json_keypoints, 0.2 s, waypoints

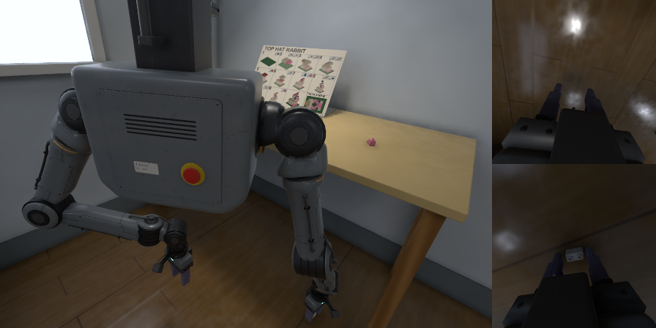R 188 -434 23, 0 0 -100, 72 -69 0, 47. L 75 83 258, -1 0 -100, -50 -86 0, 46. Base. Camera -464 -213 1026, 88 13 -46, 17 -98 5
{"right": {"points": [187.8, -433.1, 143.2, 163.8, -410.5, 23.1, 212.0, -456.6, 23.3]}, "left": {"points": [75.6, 82.8, 378.4, 58.1, 54.0, 258.5, 91.6, 111.4, 258.3]}, "base": [0.0, 0.0, 0.000]}

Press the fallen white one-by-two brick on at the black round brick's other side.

{"right": {"points": [187.9, -433.1, 143.2, 178.3, -424.4, 23.2, 197.5, -442.8, 23.2]}, "left": {"points": [75.4, 82.8, 378.2, 57.9, 54.1, 258.3, 91.4, 111.5, 258.0]}}
